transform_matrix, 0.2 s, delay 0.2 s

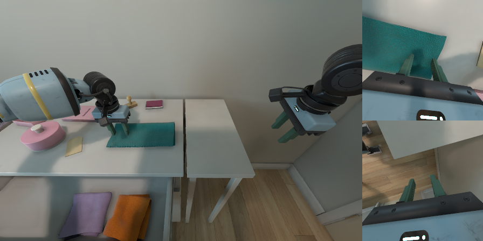R 496 -301 946, 19 0 -98, 98 -2 19, 40. L 594 249 844, 1 1 -100, -1 100 1, 45. Base. Head 0 42. Camera 221 0 1243, 74 0 -67, 0 -100 0
right matrix: 0.014 0.982 0.190 0.496 1.000 -0.015 0.005 -0.301 0.008 0.190 -0.982 0.946; gripper: 0.040
left matrix: -1.000 -0.010 0.008 0.594 -0.010 1.000 0.008 0.249 -0.008 0.008 -1.000 0.844; gripper: 0.045
base: 0.000 0.000 0.000
head: -0.001 0.734

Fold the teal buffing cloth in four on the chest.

left matrix: -1.000 -0.010 0.008 0.594 -0.010 1.000 0.008 0.249 -0.008 0.008 -1.000 0.837
